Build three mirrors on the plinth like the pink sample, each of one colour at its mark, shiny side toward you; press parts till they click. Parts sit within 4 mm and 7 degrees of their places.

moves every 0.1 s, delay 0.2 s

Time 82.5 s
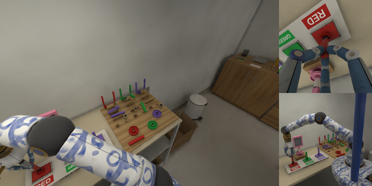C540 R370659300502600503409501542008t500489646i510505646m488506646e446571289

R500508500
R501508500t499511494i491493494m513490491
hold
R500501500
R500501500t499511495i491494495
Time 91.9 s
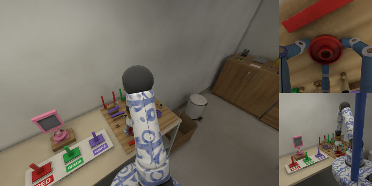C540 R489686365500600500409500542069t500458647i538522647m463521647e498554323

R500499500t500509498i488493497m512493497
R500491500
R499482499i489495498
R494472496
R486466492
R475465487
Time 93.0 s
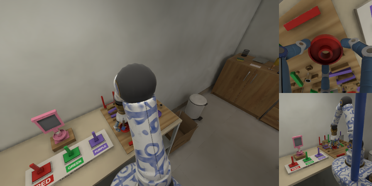C540 R474665358500600500409500542067t500459646i537521646m464520646e497544305

R455483478
R454485477
R454485477
R454486477
R453488477
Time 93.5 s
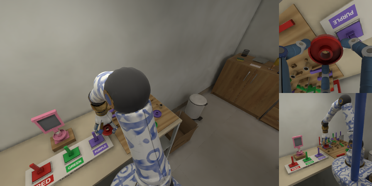C540 R448653344501600500409501542067t500459646i537521646m464520646e491542296

R453489477
R453490477
R453490476i490494498e477508496
R453492477
R453493477
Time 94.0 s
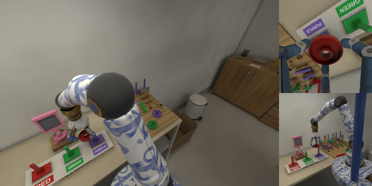C540 R425648333501600500409501542067t500459646i537521646m464520646e484544295

R453494477
R453495476
R452497476
R452500477
R453504477
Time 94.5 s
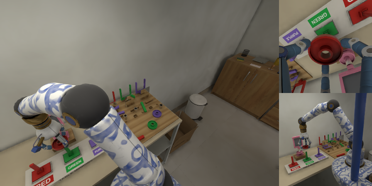C540 R396644319502600500409501542067t500458646i537521646m464520646e466553293

R456508478
R463513481
R472517486
R483518493
R493515497
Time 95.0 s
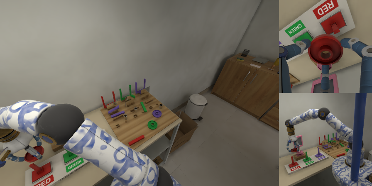C540 R375647308502600500409502542067t500458646i537521646m464520646e452565292

R499508499
R500502500
hold
hold
R501503494499500501500
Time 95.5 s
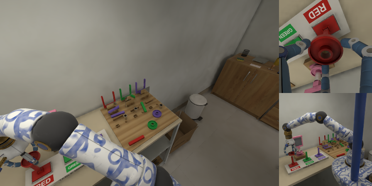C540 R370653306501600500409501542067t500458646i537521646m464520646e447570291

R500506488
R500507489500500501500
R500508494
R500506498
R501505499
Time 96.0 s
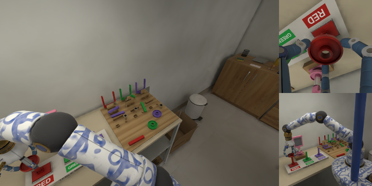C540 R370656302500600499409500542067t500458646i537521646m464520646e448569290

R500505499
R500505500
R500507500
R500510500
R500514500
